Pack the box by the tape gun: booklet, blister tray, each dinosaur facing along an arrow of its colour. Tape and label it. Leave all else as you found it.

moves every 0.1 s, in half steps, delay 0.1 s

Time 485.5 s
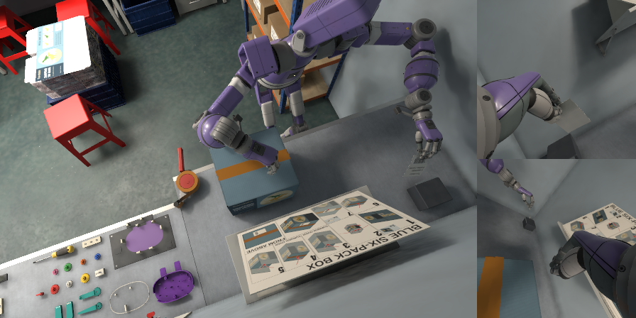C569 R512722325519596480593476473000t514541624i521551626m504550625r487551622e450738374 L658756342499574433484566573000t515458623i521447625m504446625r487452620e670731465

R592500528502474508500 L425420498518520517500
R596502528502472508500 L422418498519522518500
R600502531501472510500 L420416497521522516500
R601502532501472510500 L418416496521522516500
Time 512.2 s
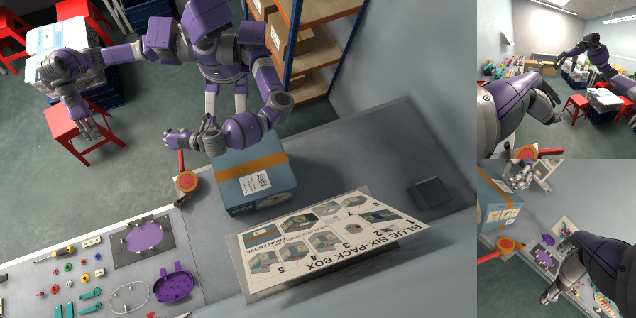C569 R341718371497598482545485412096t515488623i521604625m504607625r487606622e323724454 L421717359465569563593518531017t515469625i521437625m504438625r487437622e516714376

B499465473
B499467475
R500500500 B500470477
B500472479
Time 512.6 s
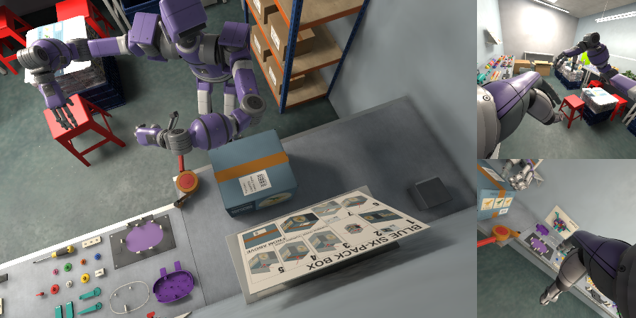C569 R317719383496598482538485409096t515488623i521604625m504607625r487606622e306724467 L396717365471569566596518523017t515469625i521437625m504438625r487437622e493714374

B500475481
B499480484
B499484488
B500489492
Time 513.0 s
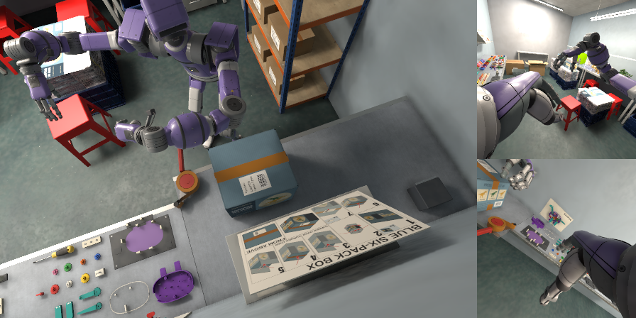C569 R301719393495598482532485407096t515488623i521604625m504607625r487606622e295724477 L379717370475569567597518518017t515469625i521437625m504438625r487437622e476714374

B500494495
hold
hold
hold
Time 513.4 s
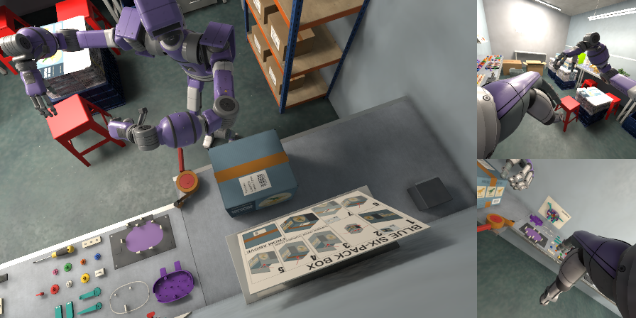C569 R297719396495598483531485406096t515488623i521604625m504607625r487606622e292724481 L374717372476569568597518516017t515469625i521437625m504438625r487437622e471714374

hold
hold
hold
hold
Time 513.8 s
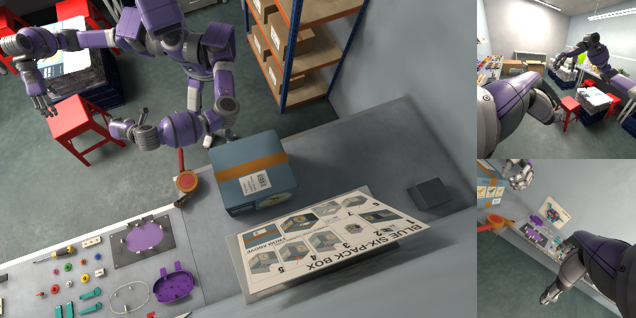C569 R297719396494598483531485406096t515488623i521604625m504607625r487606622e293724480 L375717372476569568597518516017t515469625i521437625m504438625r487437622e472714374

hold
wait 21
L500502500500498500500
L503514499499492497500t500506499i500494500m500494500r500494500
L507532497500482493500t500511499i500488500m500488500r500490500
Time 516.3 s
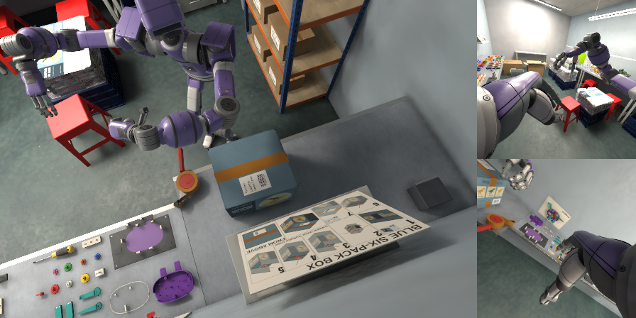C569 R297719396494598483531485406096t515488623i521604625m504607625r487606622e292724480 L374718372475569567597518518017t515469625i521437625m504437625r487437622e472714374

L509558494500468486500t500516500i500484500m500484500r500486500
L513582492501456481500t500518500i500483500m500483500r500483500
L516596491499446476500t500518500i500483500m500482500r500482500e564484519
L516604491499442473500t500518500i500482500m500482500r500482500e555462522
